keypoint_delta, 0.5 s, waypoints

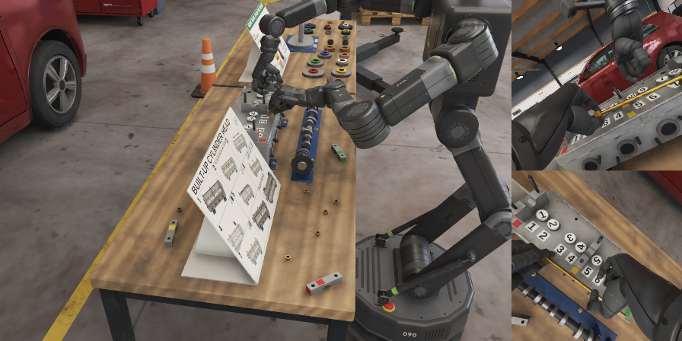R 51 685 1554, 49 85 -19, -87 49 -2, 13, tips 18 27 106, 18 67 108, 6 44 72, -10 39 62, -22 39 58. L 50 696 1434, -57 78 25, 77 62 -16, 0, tips 15 -37 124, 16 -59 125, 7 -45 62, -10 -42 56, -22 -42 51. Base. Camera 860, -1 55 84, 100 1 0

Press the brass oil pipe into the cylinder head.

R534485532439537515442518521t500500500i500500500m500500502r500501503l500500502 L455476510566531486568546485t504466482i506532483m500501500r500500500l501501500 B500500500
